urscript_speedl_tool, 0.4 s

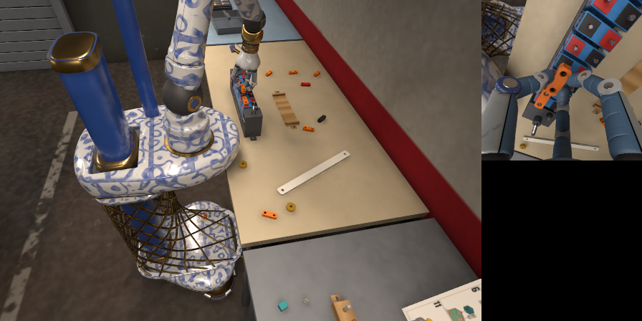R 34 618 929, -9 100 -1, 98 9 19, 15, tips 0 -19 147, 11 8 145, -11 9 145. Base. Camera 1607, 2 75 66, 100 -3 0

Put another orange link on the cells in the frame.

speedl(in_tool([0.001, 0.002, 0.045, 0.00, 0.00, 0.00]), a=5)
rq_move(254)
set_thumb([0.000, 0.000, 0.000])
set_index([0.000, 0.000, 0.000])
set_middle([0.000, 0.000, 0.000])
set_base([0.000, 0.000, 0.000])
